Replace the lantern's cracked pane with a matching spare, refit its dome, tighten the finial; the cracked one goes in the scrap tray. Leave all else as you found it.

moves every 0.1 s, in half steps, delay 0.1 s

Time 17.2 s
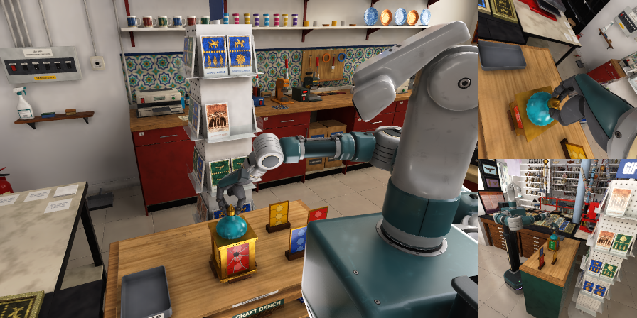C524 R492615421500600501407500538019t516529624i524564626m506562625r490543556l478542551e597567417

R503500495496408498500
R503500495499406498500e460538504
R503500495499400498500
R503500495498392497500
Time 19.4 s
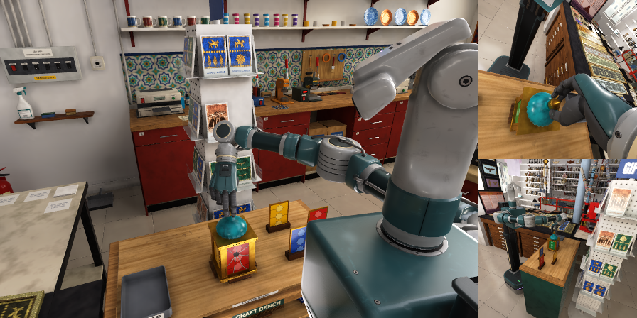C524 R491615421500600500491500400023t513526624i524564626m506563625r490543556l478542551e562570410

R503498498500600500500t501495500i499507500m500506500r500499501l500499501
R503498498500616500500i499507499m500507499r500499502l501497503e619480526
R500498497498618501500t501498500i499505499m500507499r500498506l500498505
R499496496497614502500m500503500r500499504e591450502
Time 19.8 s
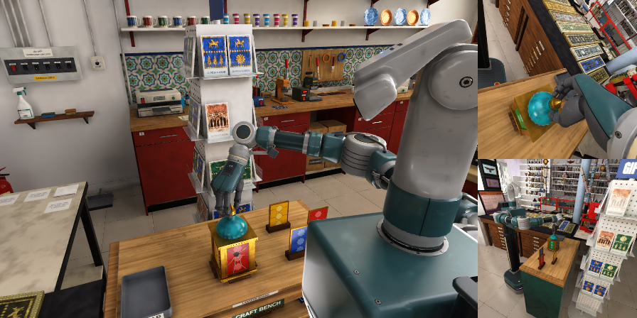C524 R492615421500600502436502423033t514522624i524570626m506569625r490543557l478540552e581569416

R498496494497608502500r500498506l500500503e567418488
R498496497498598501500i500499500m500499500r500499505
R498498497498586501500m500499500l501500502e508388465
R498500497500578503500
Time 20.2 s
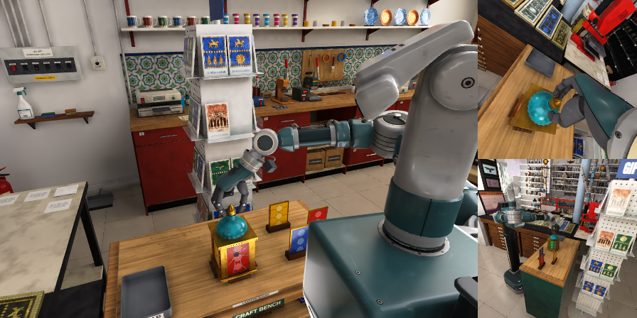C524 R492614421501600500401501488035t515522624i523572625m506572625r490540564l478539556e595554414

R498498497501576502500r500500501l500500502
R496498495500576500500l500500502
R498498497500574500500
R499500498498578501500e436442444
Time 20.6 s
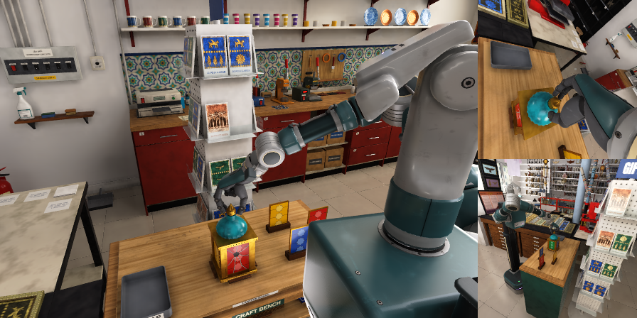C524 R492614421500600500408500540034t515522624i523571625m506572625r490540566l478539559e588529402

R499500498498588501500e453486479
R499500498498598501500e459524509
R497500500501606502500e453550527
R499500498500614500500e444574536
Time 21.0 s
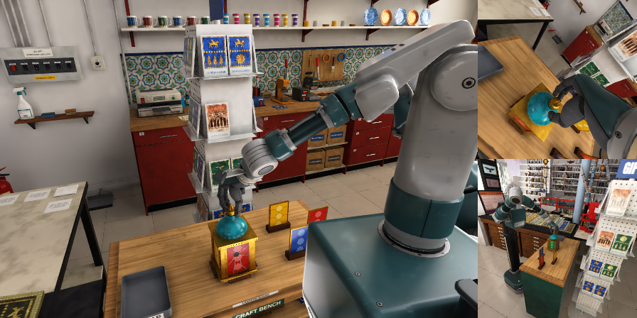C524 R492615421500600499447501585034t515522624i523571625m506572625r490540566l478539559e577523396

R499500496500618500500e434594539
R499500496500618500500e430610537
R501500494497618500500e427622530
R503502495497618500500e427618514
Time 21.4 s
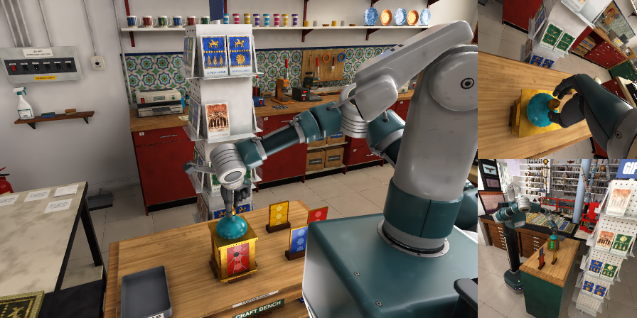C524 R492614421499600501525499597034t515522624i523571625m506572625r490540566l478539559e565540403

R503504495497620500500
R503504495497612500500e428526467
R501500494499572498500
R502496496500528500500
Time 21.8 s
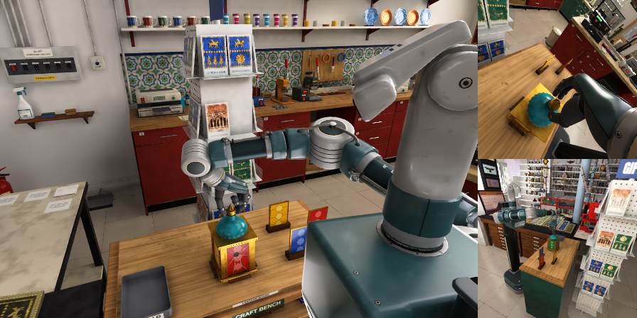C524 R492615421500600500588500548034t515522624i523571625m506572625r490540566l478539559e551556402

hold
hold
hold
hold
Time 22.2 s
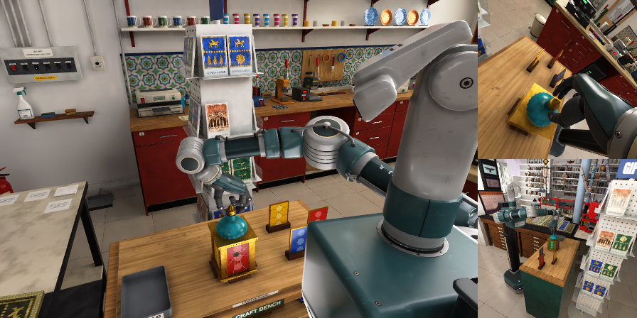C524 R492614421500600500593500536034t515522624i523571625m506572625r490540566l478539559e549556400

R500500497t500505500i500496500m500496500
hold
R502502499i500496500m500495500
Rt500501500i500496500m500495500
Rt500499500i500496500
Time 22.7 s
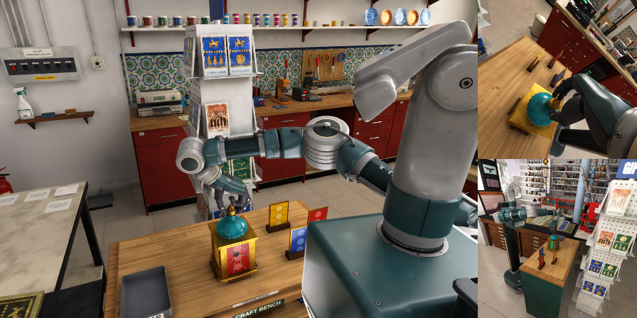C524 R492615421500600500593500537027t515526624i523567625m506568625r490540566l478539559e549556400

Ri500496500m500495500
Ri500501500m500495500
Rm500495500
Rt501505499i500498499m500499499
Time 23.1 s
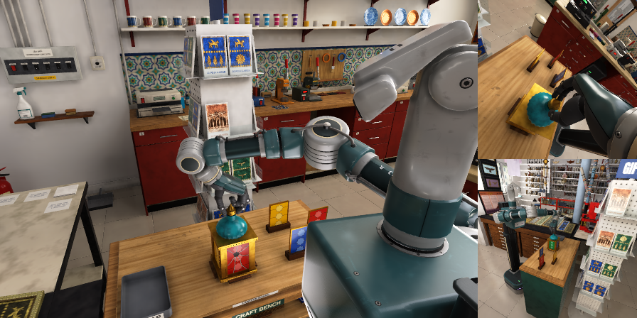C524 R492615421500600500593500537024t515524624i524564625m506563625r490540566l478539559e549556400

Rt501512498i500494499m500497498r500500498l500500498
Rt501513498m500496498r500500497l501500497
Rt501510498
R502498499500492500500t501511497i499494498m500495497r500500497l501501497
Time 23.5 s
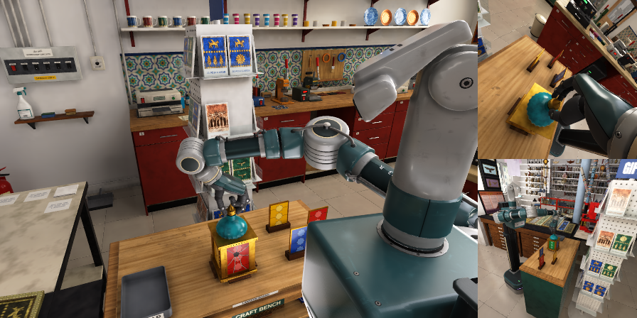C524 R492615421500600500593500537021t515527624i524564625m506563625r490540564l479539558e549556400

R502500499500476500500t501513496i498493498m500493497r500500497e513504510
R502500499500448500500l500500498
R502498499500414500500m499494498r500500497l500500498e552498531
R500498497500392500500t501512497l500500498
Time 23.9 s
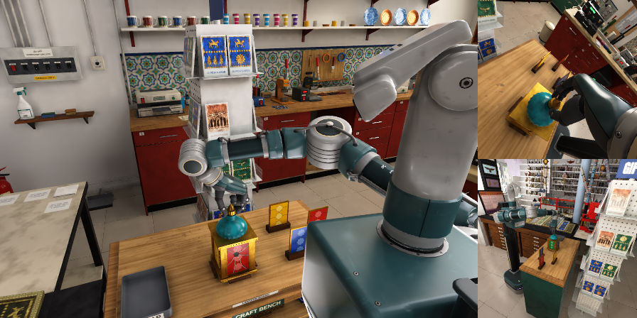C524 R492615421500600500585500553021t515527624i523564625m506562625r490540561l479540555e552555402

R500498497500384500500t501513497r500501497l500501498e583504541
R500498497500384500500t501515496i499492498m500493497l500501498e593512541
R500498497500384500500t500512497i499493498m501494498r500501498e602532542
R500498497500384500500l500501499
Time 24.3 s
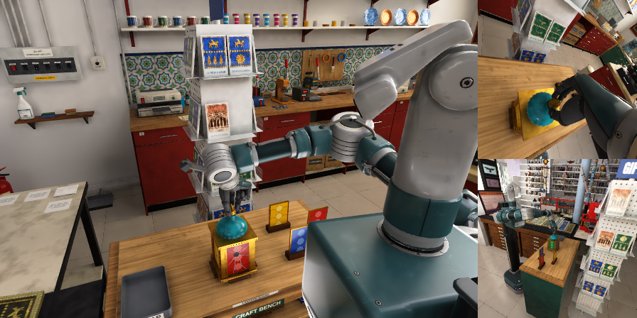C524 R492615421500600500522500597020t516528624i523564625m505562625r490541558l479541552e568556410

R500498497500384500500t500513496i499491497m500493497r499501499l500501499
R500498497500386500500t500516495i499490497m500492496
R499498496500390500500t500517495i499489497m499491496r499501499
R499498496500394500500r500502499e565536508
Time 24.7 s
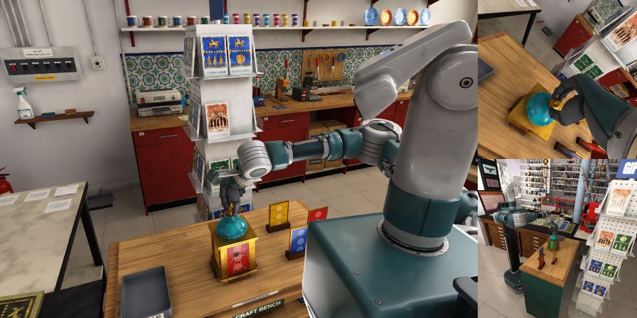C524 R492615421501600500444500583020t516528624i524564625m506562625r490542557l478542551e588562416

R499498496498402501500
R500498497498408501500
R500498497497410500500
R500500497499410498500e484538502
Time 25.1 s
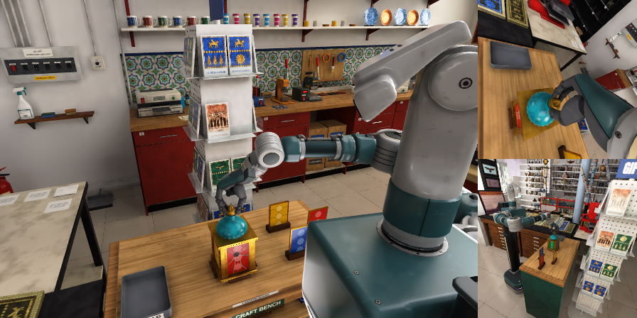C524 R492614421500600501404500527020t515529624i524564625m505563625r490543556l478542551e598569417

R499500496499408498500
R501498494499400498500e444534500
R500498497496392498500
R500498497498386497500
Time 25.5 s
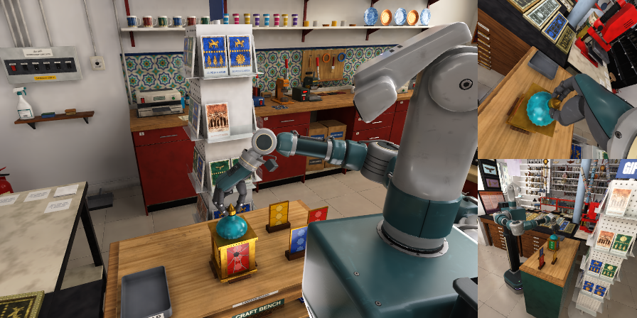C524 R491614421500600501407500462020t515529624i524564625m505563625r490543556l478542551e592577417

R501498494499384498500e381488481
R501500494499382498500t500510497i498492497m501493497
R502498496500390500500
R502496496500428500500
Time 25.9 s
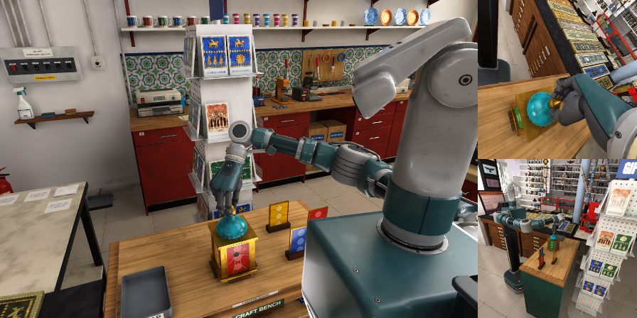C524 R491614421500600500464500407020t514528624i524563625m505563625r490543556l478542551e570577414

Rt501514497i499492498e464450483
R503496498502494499500t500513497i499493498m500494498
Rt500512497m500495498e499456496
Rt500514496i498492497m500493497
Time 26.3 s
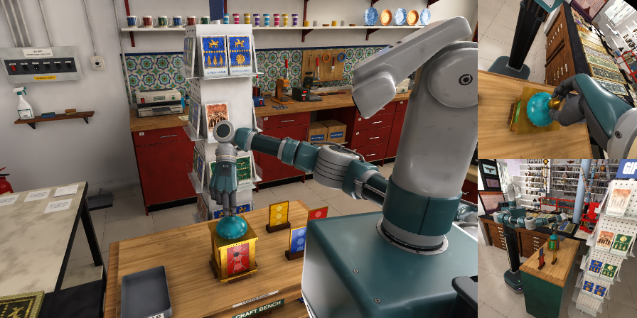C524 R491614421500600500495500400020t514527624i524563625m506562625r490543556l478542551e560575410

R503496498500502500500t501516495i498491497
Rt502518495i498490497m500491496
Rt501513497i499493498m500493498
R503498498500502500500t500504499i500497499m500498499
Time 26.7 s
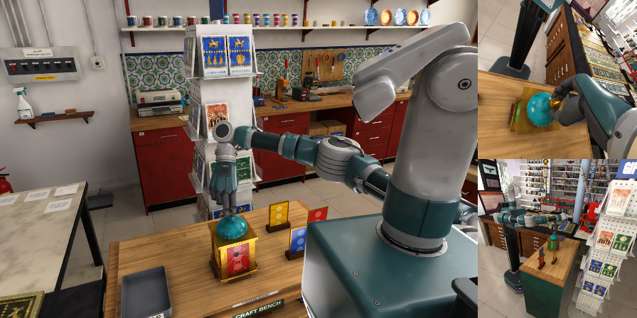C524 R491614421500600500495500400020t514528624i524563625m506563625r490543556l478542551e560570409

R503498498500506500500t500499500i500501500m500501500
R502498499500518500500t500499500
R502500499500534500500t500498500i500502500m500502500
R502500499501568502500t500498500i500502500m500502500e578498528
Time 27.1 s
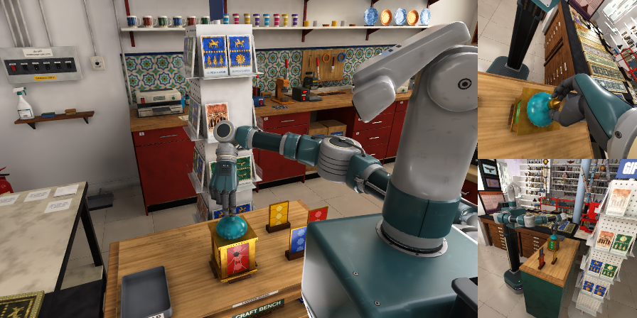C524 R491614421500600500489500401024t514526624i524564625m507564625r490543556l478542551e562570410

R502500499503598500500t501495500i500506500m500507500r500499501l500499501
R504498499500614500500t501496500r500500503
R502498496500616503500t501499500r500499505l501498505e611468515
R499498496500612503500r500497505l501499504
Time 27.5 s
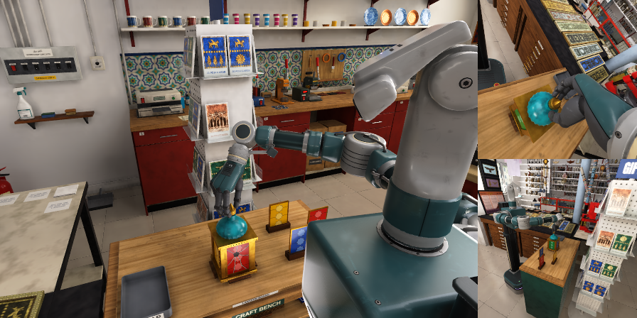C524 R492614421501600501435501424033t514522624i524570625m507570625r490543557l478541551e581569416

R499498496501606502500r500498506l500500505e567416488
R498500497500594503500r500500503l500499504e536402477
R498498497500584503500r500501503l500499504
R498500497500578500500r500500502
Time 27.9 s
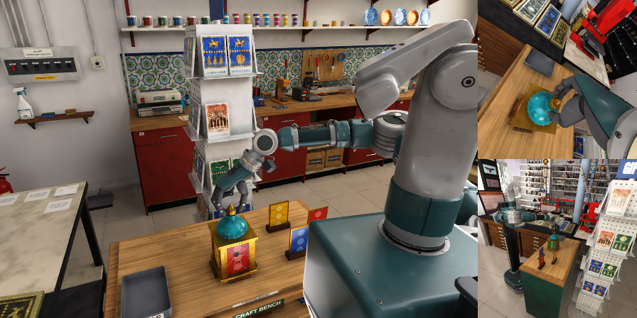C524 R492614421500600500401500489034t515522624i524571625m507571625r490541563l478540557e595553414

R496498495500574500500l501500501e456380441
R496498495500574500500
R499498496501574502500r500499501
R500500497501578502500e438444447
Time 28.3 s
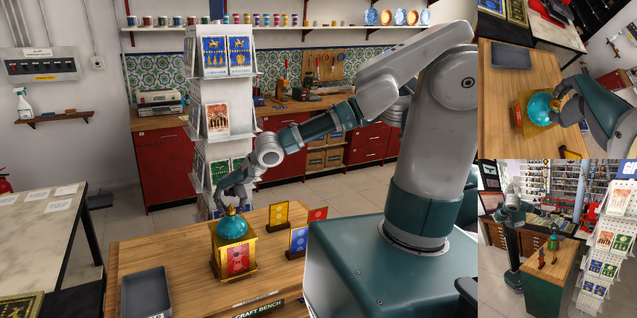C524 R492614421501600500409501540034t515523624i524571625m507571625r490541565l479539559e588529402

R499500498498588501500e455492485
R498500501498596501500e463530514
R498500501500606500500e453552527
R499500498500614500500e443574534
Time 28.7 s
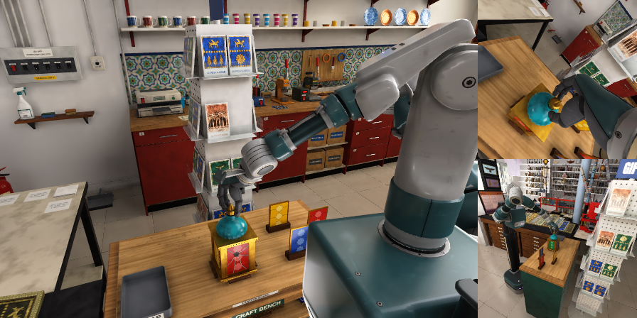C524 R492614421500600500447500585034t515523624i524571625m507571625r490540566l479539559e577524396

R498500494500618500500e436592538
R499502493500618500500e429610536
R501502494500618500500e428624528
R502502496497618500500e428608508
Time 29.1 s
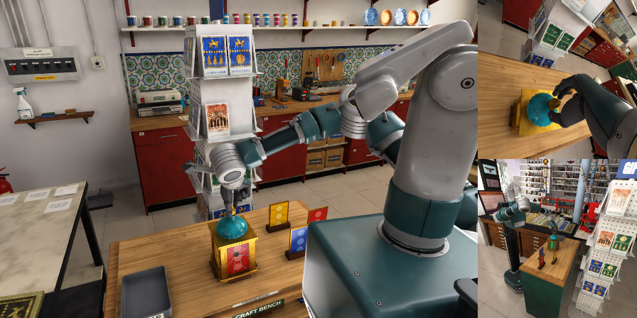C524 R492614421499600501525500597034t515523624i524571625m507571625r490540566l479539559e565541403

R505504496497618500500
R503502495497610500500e431524467
R502500496499570498500
R500496497500528500500
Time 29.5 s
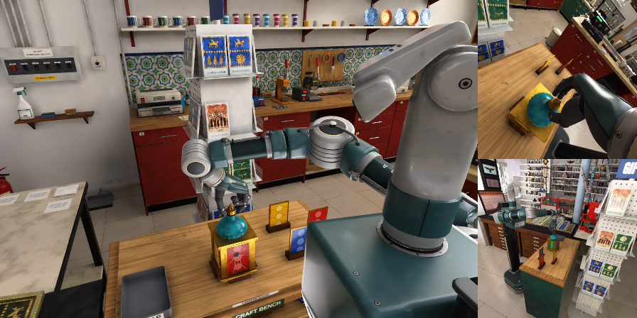C524 R492615421500600500588500548034t515523624i524571625m507571625r490540566l479539559e551556402

hold
hold
hold
hold
